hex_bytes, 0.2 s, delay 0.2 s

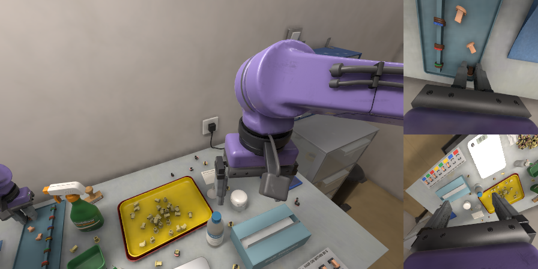R 85 294 211, 0 100 0, -100 0 -7, 94. L -617 644 361, 0 100 0, -87 0 -49, 20. Base. Camera 669, 0 60 80, 100 0 0

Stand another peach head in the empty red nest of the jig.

800800800800800800000807806804800800800EC3800800800
